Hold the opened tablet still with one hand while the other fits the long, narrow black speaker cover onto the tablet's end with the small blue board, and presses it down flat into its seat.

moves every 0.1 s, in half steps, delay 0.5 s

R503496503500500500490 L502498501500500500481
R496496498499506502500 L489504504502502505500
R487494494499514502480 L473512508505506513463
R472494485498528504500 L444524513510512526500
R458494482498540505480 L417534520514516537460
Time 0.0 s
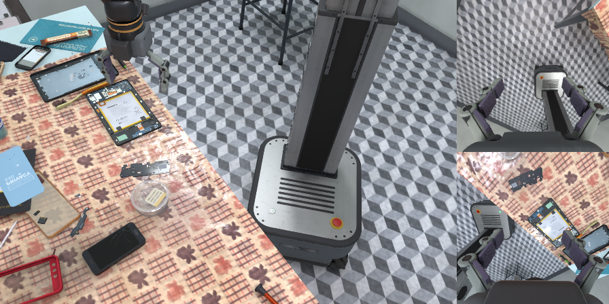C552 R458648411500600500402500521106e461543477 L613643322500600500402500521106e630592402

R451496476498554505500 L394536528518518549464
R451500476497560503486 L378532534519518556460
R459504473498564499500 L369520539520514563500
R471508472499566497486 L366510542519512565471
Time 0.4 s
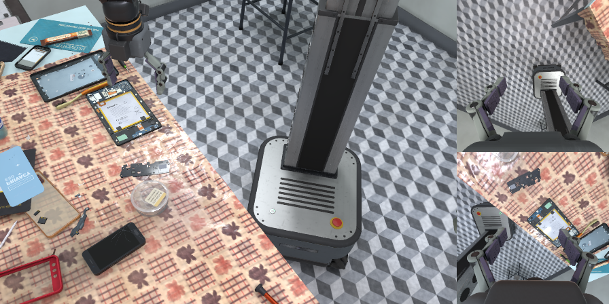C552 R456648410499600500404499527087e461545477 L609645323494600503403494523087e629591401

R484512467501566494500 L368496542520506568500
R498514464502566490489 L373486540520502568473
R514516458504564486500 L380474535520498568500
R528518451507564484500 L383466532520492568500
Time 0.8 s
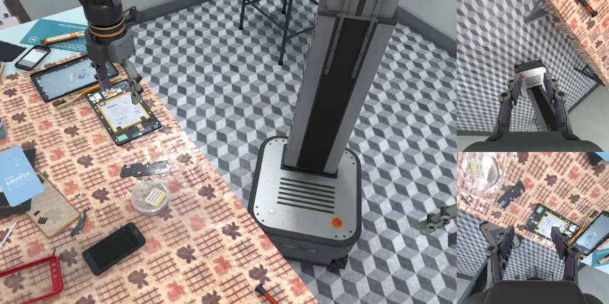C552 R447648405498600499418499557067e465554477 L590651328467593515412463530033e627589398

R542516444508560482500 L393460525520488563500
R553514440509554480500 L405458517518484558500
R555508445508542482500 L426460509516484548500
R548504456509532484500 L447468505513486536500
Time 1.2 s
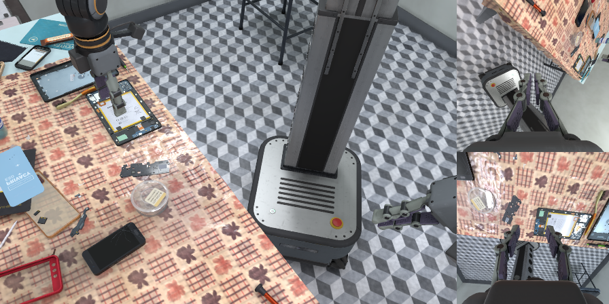C552 R445650399503600500445502583050e471568472 L568650334436572527433430526000e624587395

R534500471507520490500 L468478503509490524500
hold
hold
hold
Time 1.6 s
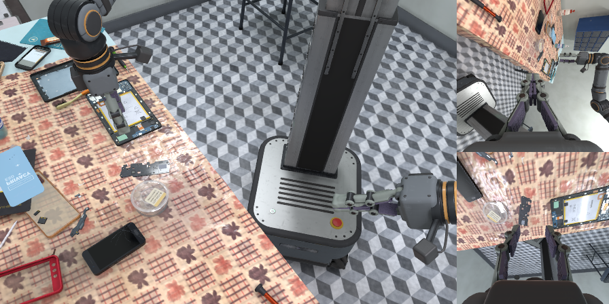C552 R453653390515599502474502597050e478578460 L551644338414544528459410513000e621584393

hold
hold
hold
hold
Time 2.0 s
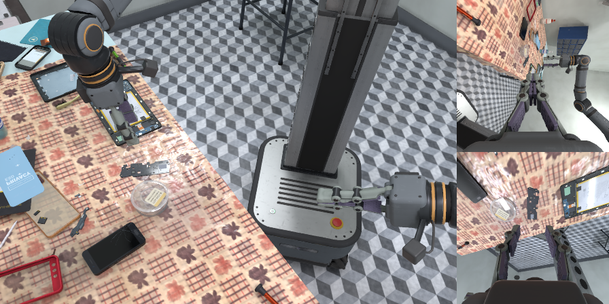C552 R457654386520598504483499599050e481581455 L547642338409533525468406508000e620583391

R504496502 L505496504
R505494504 L507494505
hold
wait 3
R502500501 L502500501
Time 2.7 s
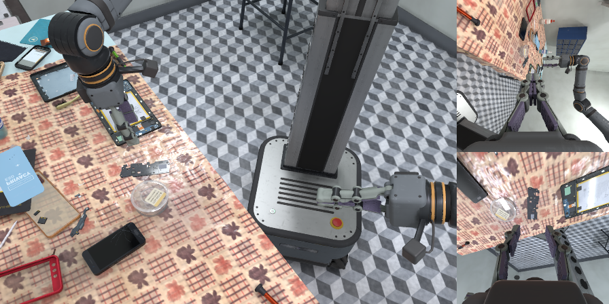C552 R457654386520598504483500599050e481581456 L547642338409533525468406508000e620583392

R502510501e502514495 L503510503e499510497
R502526501e502532496 L503526503e499528497
R502546501e502548495 L503546503e499544497
R502560501e505558493 L502560501e497544488
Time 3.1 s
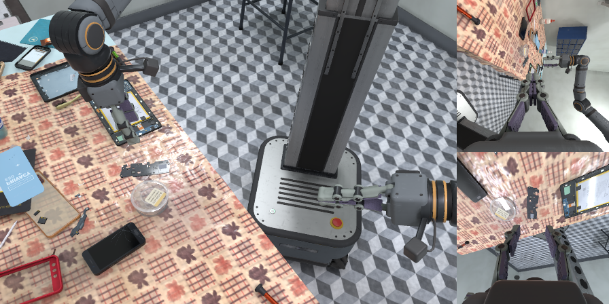C552 R457653386520598504483500599050e481580456 L547642338409533525468406508000e621584392

R502566501e506562492 L502564501e496544483
R502562501e505560493 L502562501e497546486
R504558502e502558496 L503558503e499550493
R503552503e501556498 L503552503e499552497
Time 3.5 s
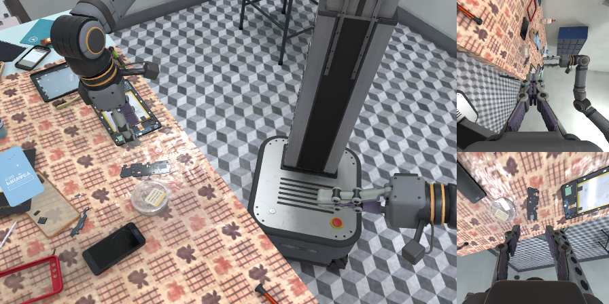C552 R457657386520598504483500599050e481584456 L548646338409533525468406508000e621587392

R503550503e501554498 L503550503e500554500
R501548503e499554497 L503548503e500554500
R502544501e498552499 L503544503e500558504
R502532501e496544500 L501532503e500556509
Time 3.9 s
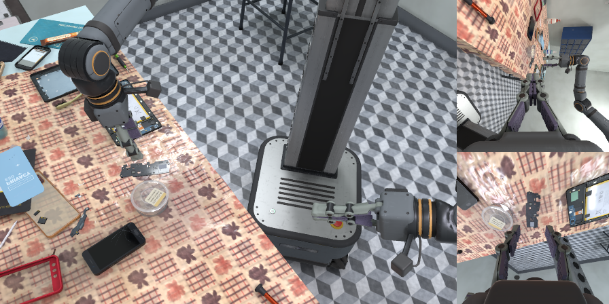C552 R457670386520598504483500599050e481594455 L547658338409533525468406508000e620596390

hold
hold
L503498503
hold
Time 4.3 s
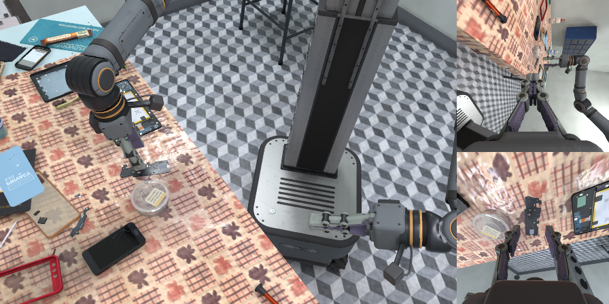C552 R457677386520598504483500599050e481603455 L547666338409533525468406508000e620605391

L504498502
hold
R502500501500500500503
R501508503500500500503
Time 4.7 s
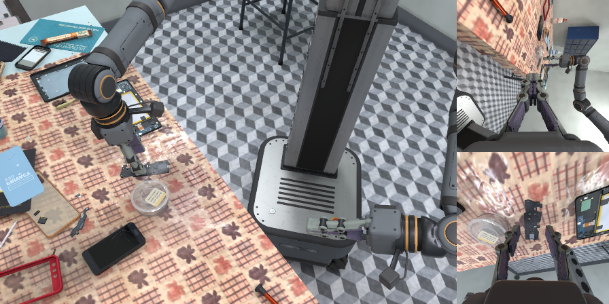C552 R457679386520598504483500599050e480607456 L547668338409533525468406508000e620610392

R500518504500500500503
R500524504500500500496
R500524504
R503522503
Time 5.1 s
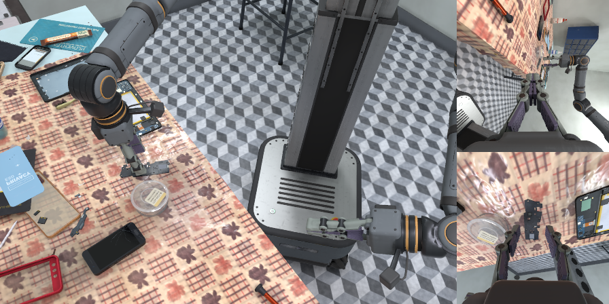C552 R457680386520598504483500599050e481607456 L547668338409533525468406508000e621610392

R503518503
R503512503
hold
hold
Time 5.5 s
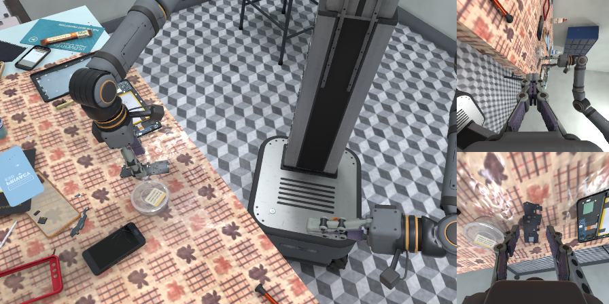C552 R456683386521598504483500599051e482608454 L547668338409533525468406508000e621610392

hold
R502500501500500500484
hold
hold
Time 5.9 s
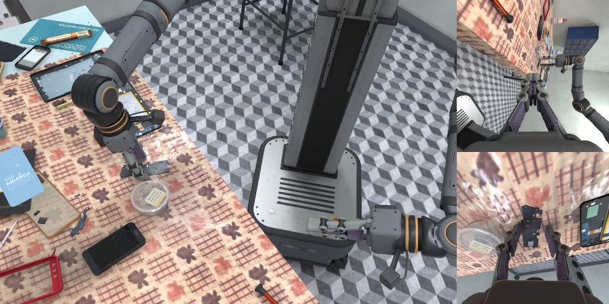C552 R457686387520598504483500599049e483609454 L547668338409533525468406508000e621610392

hold
hold
hold
R503502503500500500494
hold
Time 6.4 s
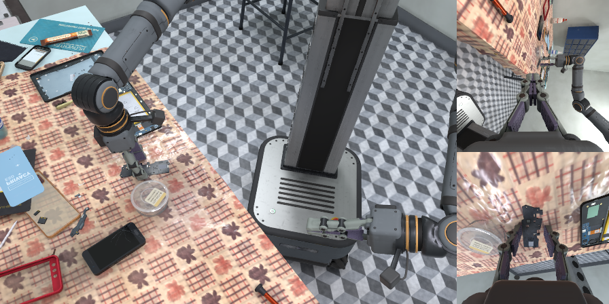C552 R457686386520598504483500598037e483609453 L548668338409533525468406508000e621610392

hold
hold
hold
R503490503
R501476507
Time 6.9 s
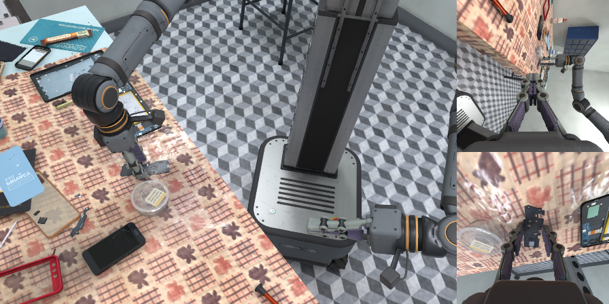C552 R457686386520598503483500598037e483609454 L547668338409533525468406508000e621610392

R493464521500494500500
R483462543500486500500
R470472572500476500500
R459484598500468500500
R452494614500462500500
R450496620501460498500
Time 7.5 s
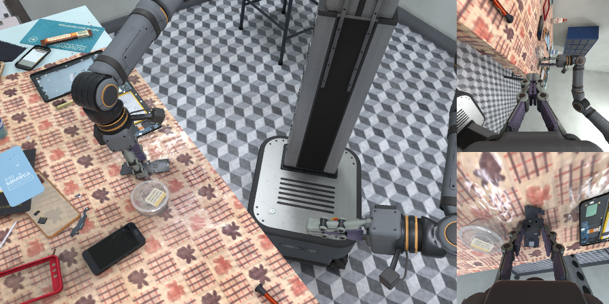C552 R456683387520598504482500598037e481607456 L547668338409533525468406508000e620610392

R450496620501458498500
R449494617500458500500
R454494609502462501500
R461496594502468501500
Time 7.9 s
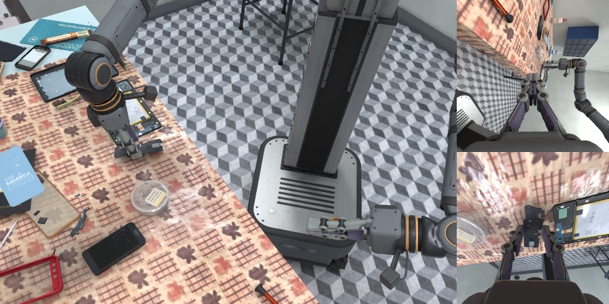C552 R450680401519598507466500594037e474599467 L547668338409533525468406508000e621610392

R474504569502476501500
R484510546500486500500
R494508524
R500504511500498500500
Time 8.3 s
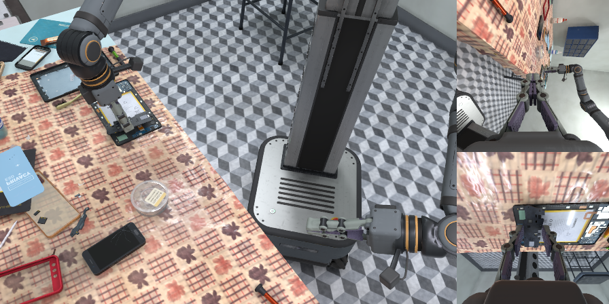C552 R441680420517598511445500584037e466584477 L547668338409533525468406508000e621610392

hold
R503498503
hold
hold
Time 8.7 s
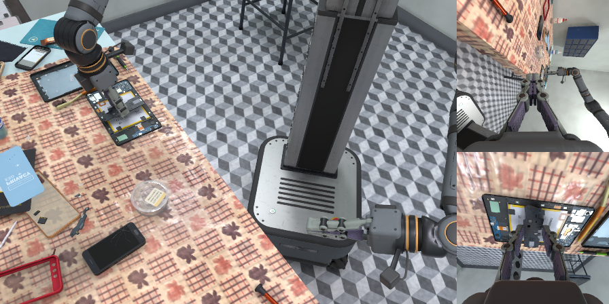C552 R438681430516598513437500577037e464579479 L547668338409533525468406508000e621610392

R502504501
R502510501500502500500
R503512499
R503510499
R503506499
R504502502500500500533
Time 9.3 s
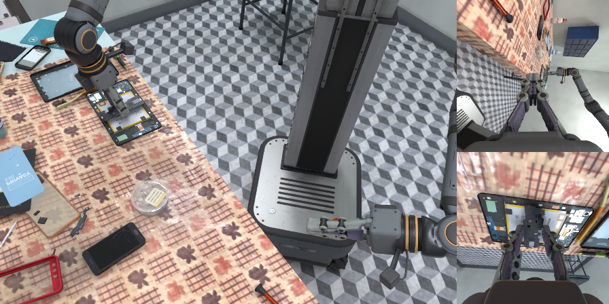C552 R438682430516598513436500577037e465579479 L547668338409533525468406508000e621610392

hold
hold
hold
hold
